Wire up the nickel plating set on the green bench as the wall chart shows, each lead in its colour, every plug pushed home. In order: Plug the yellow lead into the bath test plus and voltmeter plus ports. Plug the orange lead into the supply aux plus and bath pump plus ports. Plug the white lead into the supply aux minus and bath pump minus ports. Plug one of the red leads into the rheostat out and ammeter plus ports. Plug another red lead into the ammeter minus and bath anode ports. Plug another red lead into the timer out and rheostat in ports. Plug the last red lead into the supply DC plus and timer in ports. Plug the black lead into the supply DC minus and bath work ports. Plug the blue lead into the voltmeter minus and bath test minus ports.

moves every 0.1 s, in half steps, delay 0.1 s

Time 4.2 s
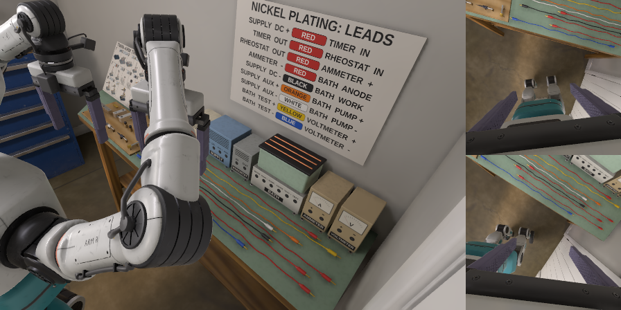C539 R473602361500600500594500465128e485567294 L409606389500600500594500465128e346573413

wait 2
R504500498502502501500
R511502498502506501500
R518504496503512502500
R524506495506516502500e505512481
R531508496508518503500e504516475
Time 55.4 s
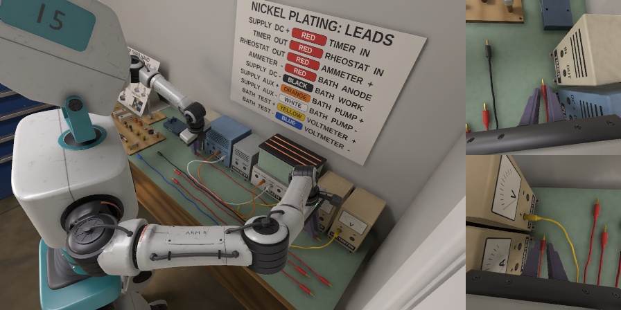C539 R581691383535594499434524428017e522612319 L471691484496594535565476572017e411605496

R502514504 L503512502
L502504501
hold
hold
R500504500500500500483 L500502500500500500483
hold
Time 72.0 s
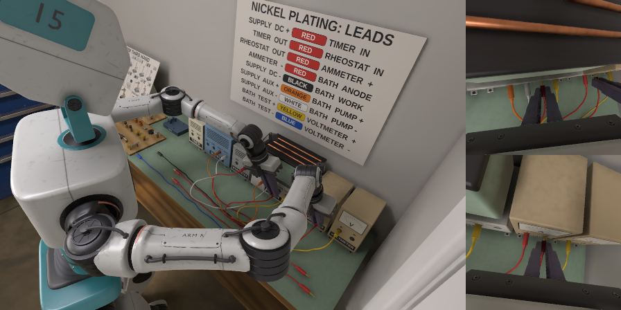C539 R584683387539591514572479434011e521607314 L551682417544590494568463437011e455615456

R518500519 L518500519
R518500519 L520500520
R518500519 L520500520
R516500515
R513500513
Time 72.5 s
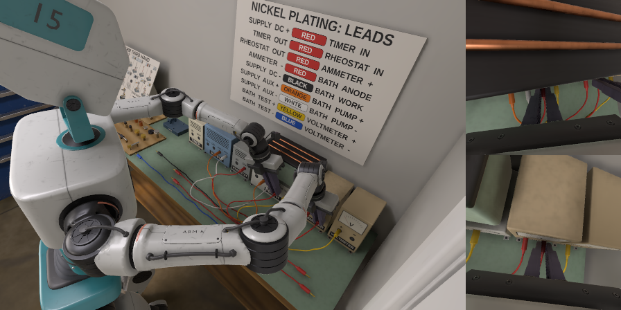C539 R586683389538592513572480434011e522608318 L552682419543590494568463437011e456616455

R507500508 L507500508
R500500500 L500500500
R498500499 L498500499
hold
hold
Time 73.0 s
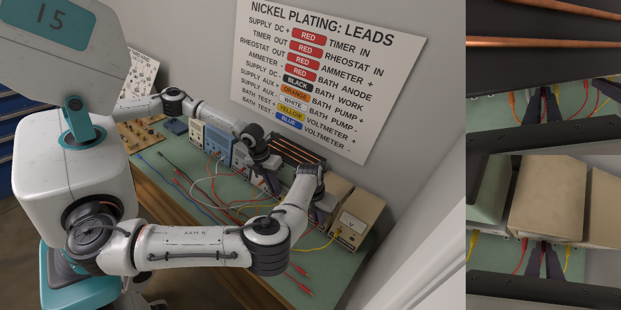C539 R586683389539591514572479434011e522608316 L552682419544590495568463437011e455615456

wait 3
R498498499
hold
hold
R498498499500500500514 L498500499500500500514
R498498499500500500509 L498500499500500500509
hold
hold
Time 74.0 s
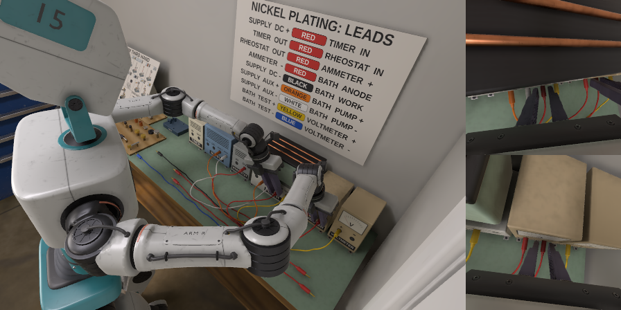C539 R585683389539591515572479434023e522608316 L552682419544590495568463437023e455615456

hold
hold
R495488496500504500500 L494486501500496500500
R486464489502508501500 L481464498502490501500
R481454482503516500497 L463454504502482504497
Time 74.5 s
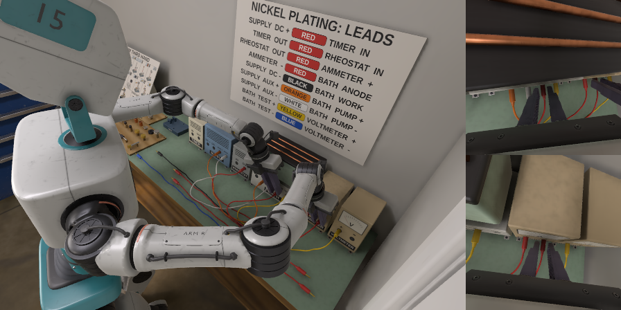C539 R585681389539591514571480433020e521607315 L551680419544590496570463439020e455614456

R483462476503526500500 L445464515501474508500
R488478473504532501500 L432480525501468511500
R490486474504534501500 L425490530503466510500
R491490473504536501500 L424492532503464510500
R491494473504534501500 L424492532503464512500
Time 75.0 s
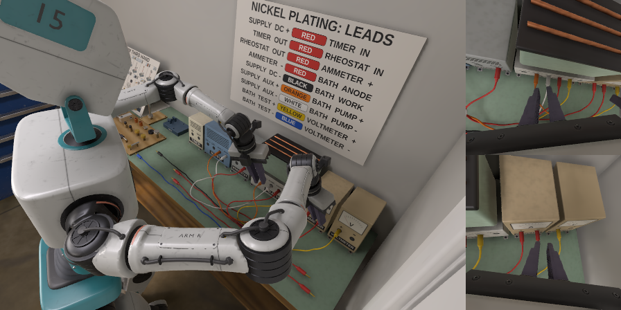C539 R581673382542590507550483415017e520602310 L534673424538592509586469459017e450604463

R491496473504534501500 L424496532503464512500e481474518
R491496470504534501500 L422498531501466511500e480474520
R488496467504534501500 L422500531501466511500
R484498465504534501500 L422500531503464512500
R486500463504534501500e494490485 L421500529503464512500
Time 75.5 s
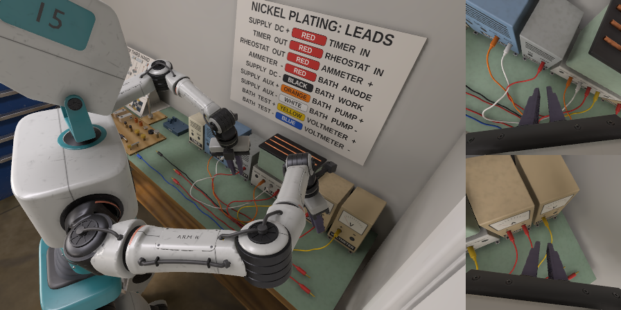C539 R578671374542590497520488403017e519600308 L513672433524595521597478490017e444598470

R485498460504534501500 L421502529501464511500
R484500462504534501500 L421502529501464511500
R484502465504534501500 L422500528503466512500
R486504466504534501500 L422500528504466511500
R488506467504534501500 L422500528503464510500
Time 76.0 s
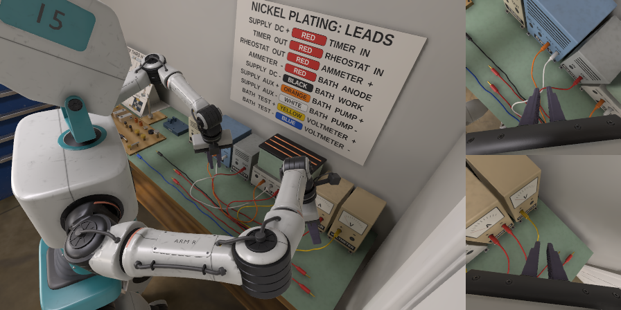C539 R574671364540591489491492401017e518599303 L494672440508596527597487519017e438595476

R486508469504534501500 L422502528501464511500
R487510472504534501500 L423506526503466512500e474492520
R488512473504534501500 L425510525503466512500
R488514473504534501500 L425514525503464510500
R487516474504534501500 L426518526503464510500
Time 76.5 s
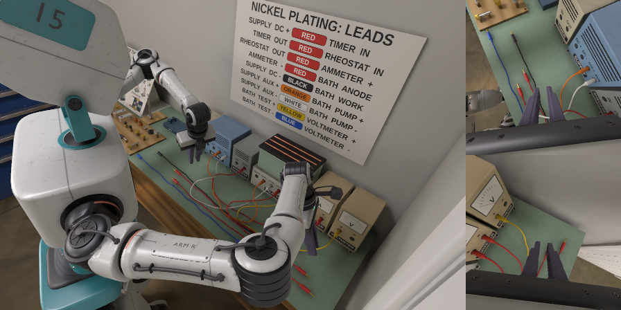C539 R570674356535592481459497409017e518600301 L473673448489595529586494550017e430593482

R487518477506534499500 L427520524501466511500
R490516480503530500500 L436520521503470510500
R492512484502522501500 L450516514502478507500
R496508492503514500500 L470510509501486506500
hold
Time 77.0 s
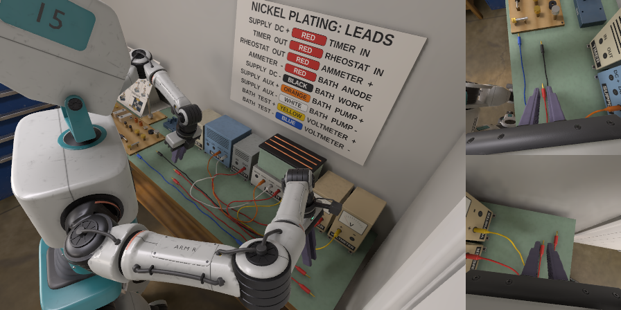C539 R567678350528593475434500425017e518602299 L454678454473593525568499574017e422596488

R500500500500500500500
R500500500
L500500500
R499508502 L501506498501500496500
R496520505 L502514494503500490500
R493532505 L503524492506502482500
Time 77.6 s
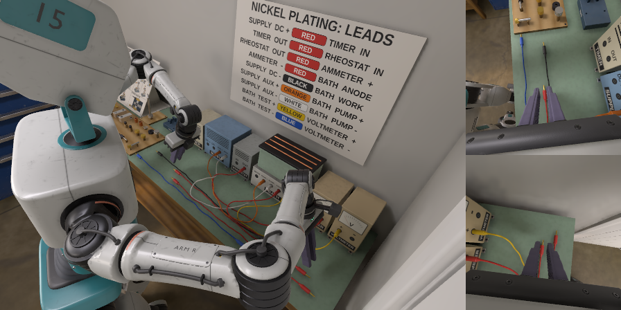C539 R567679350528593475433500426017e518602299 L453679454473593525566499575017e421597489

R493540505 L506534492507502475500
R493542505 L505538491506502477500
R493540505 L505538494504500482500e502508501
R499534502e504508511 L505538497501500488500
R500530500 L504538501
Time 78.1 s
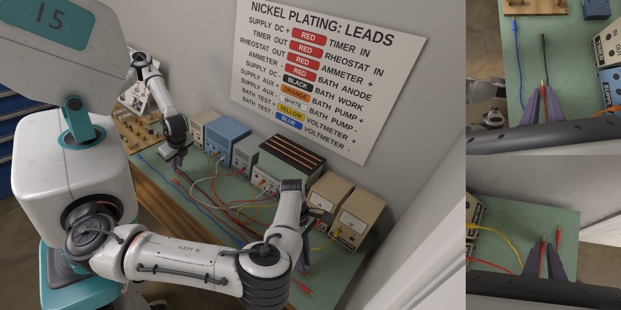C539 R565689351528593475433500426017e519606301 L454688452491595531565482574017e421599490

R500522500500500500500 L502532504
R500516500 L502520504
R500508500 L502510501
hold
R500502500
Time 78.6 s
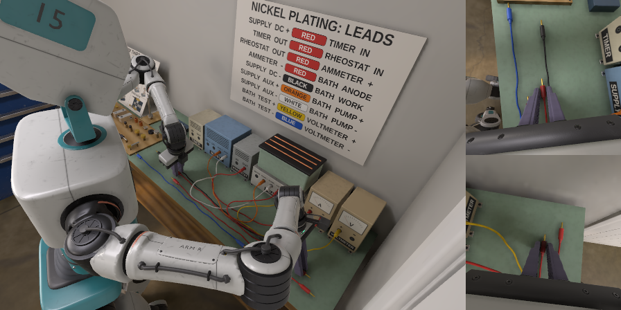C539 R565695351528593475433500426017e520608302 L455695452493595531565481573017e422602490

R500502500500500500483 L500502500500500500483
hold
hold
hold
hold
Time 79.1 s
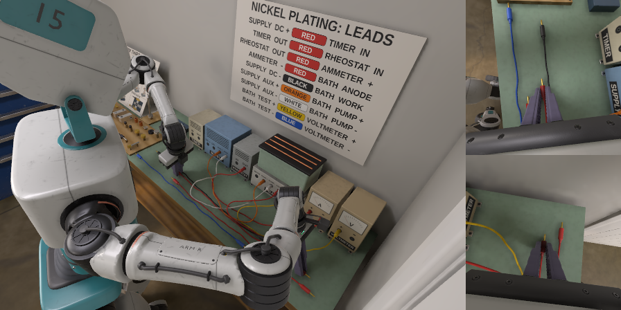C539 R565695351528593475433500426011e520608302 L455695452493595531565481573011e422602490

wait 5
R502500501
hold
hold
hold
R494476508500494500500 L504476495500506500500
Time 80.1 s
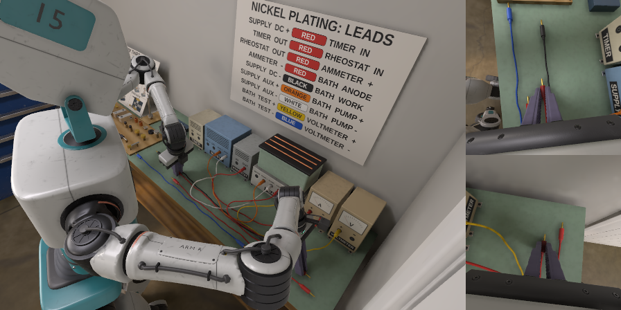C539 R566695351528593475433500426011e520608302 L455695452493595531565481573011e422602490

R489448517500488500500 L508450493500514503500
R482426532500480500500 L509446502500524503500
R477418548500472500500 L511458511499530504500
R476418560499468502500 L511466521501534506500
R475420564499466502500 L512468527501534506500
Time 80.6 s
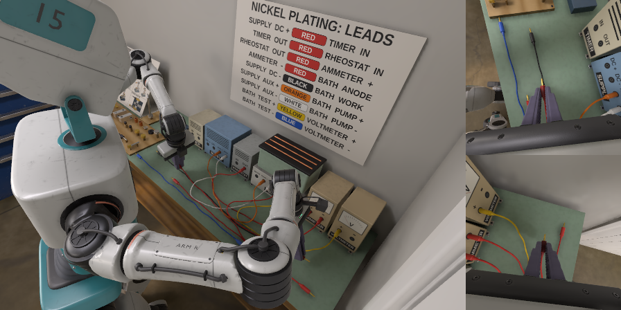C539 R562680358532593480445501416011e519602302 L457685453496595531577483562011e419597490

R475422567500466500500e493458528 L513470528499534504500
R474422569500466500500 L512472530499534504500
R472430572500466500500 L511476534502534504500
R468444576500466500500 L511482534502534504500
R462470584500464500500 L511486534501536506500
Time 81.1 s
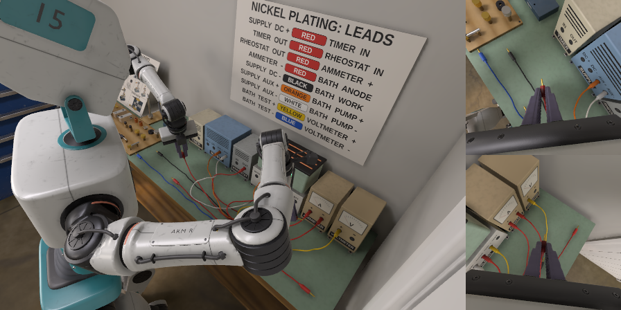C539 R555659377536593490475500403011e517592309 L460677461503595532593486533011e410595493

R455492592502464501500 L513488536501536506500e463496512
R453508595502466501500 L513490538499534504500
R453512595500466500500 L512494540499534504500
R452516597500466500500 L512496540501534506500
R450516596503466500500 L511498541502534504500
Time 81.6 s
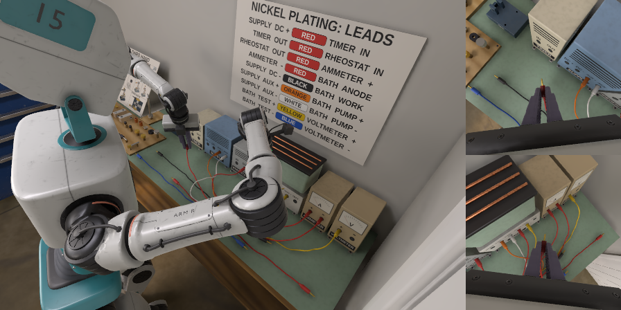C539 R544656399537593501505499400011e517590325 L463674470508595530599491504011e400596497

R451516594503466500500e489504563 L511500541502534504500
R451514594502466501500 L509502543499536504500
R448520592502464501500 L506506541499536504500
R446530588502464501500 L506508538499534504500
R444542578501464498500 L502512532501534506500
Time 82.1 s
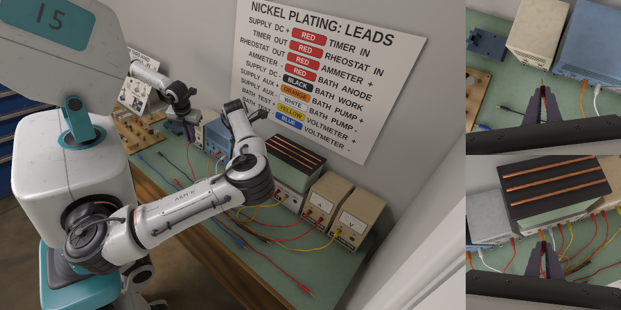C539 R529661428534593514540500408011e514593344 L466674482514596525594495467011e391600499

R441554568501466498500 L498516529501534506500
R439562561503466500500 L493520522502534504500
R440562554502468501500 L492520517500534503500
R452552541500474500500 L491520511500526503500
R467536530500480500500 L491516508500518503500
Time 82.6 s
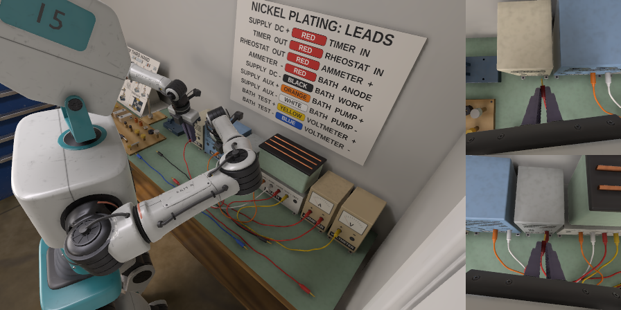C539 R512676447528593525567500426011e510602357 L466679489517596521579499439011e384604500

R483518515 L495508503
R495504503502498501500
L500500500500500500500
R500500500
hold
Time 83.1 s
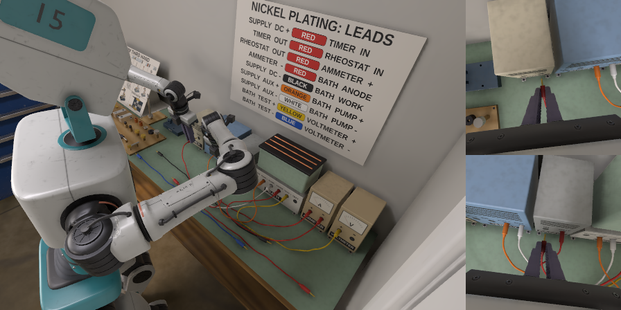C539 R508681451525593528574500433011e509605360 L465681491518597519574500432011e382606500

hold
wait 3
R505506507 L505506504500502500500
R510510510 L509512507e508494499
R511508511 L510510510
R511502511 L510502510
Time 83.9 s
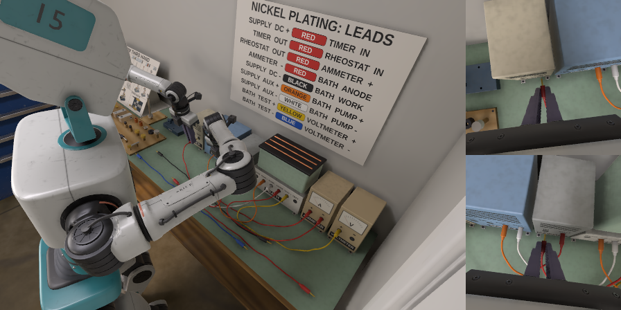C539 R509683452525593527574500432011e509606361 L466682492518597519573500432011e383605500

R510500513 L510500510
R509500512 L510500510
R507500508 L508500506
L505500504501500498500
hold
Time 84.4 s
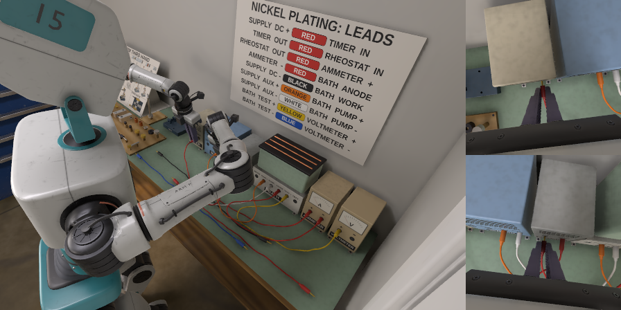C539 R511683454525593527574500432011e507607363 L468682494517597519573500432011e384605500

hold
R510500510 L510500510
R518500519 L518500519
R518500519 L518500519
R518500519 L519500518
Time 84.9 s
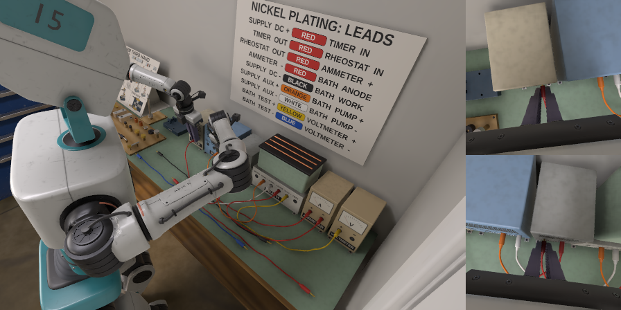C539 R512683456524593526574500432011e507608365 L469682495517597518573500432011e385605500

R515500517 L516500515
L511500511
R505500507 L506500505
R498500499 L500500497
R497500498 L498500496
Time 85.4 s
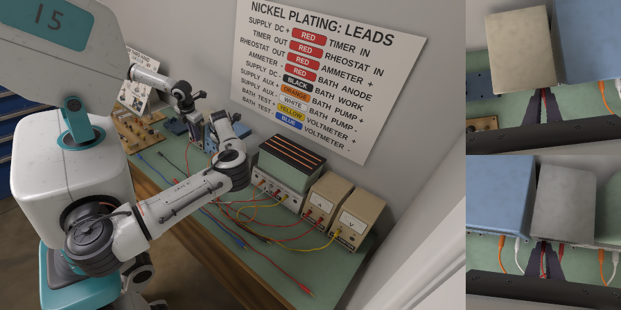C539 R513683456525593527574500432011e506608365 L470682496517597519573500432011e386605500

hold
hold
R498498499500500500514 L498500499500500500514
R498498499500500500509 L498498499500500500509
hold
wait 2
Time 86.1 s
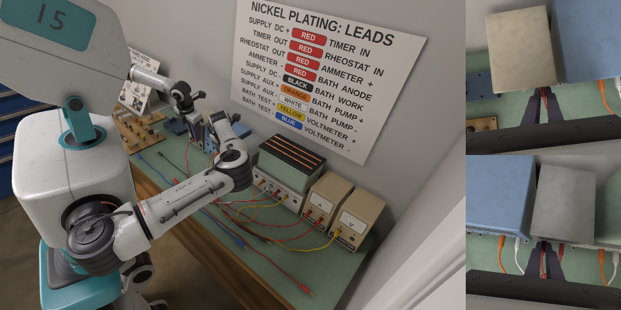C539 R513683456525593527574500432011e507608364 L470683496518596520573500432024e385605500

L500500500
hold
hold
hold
hold
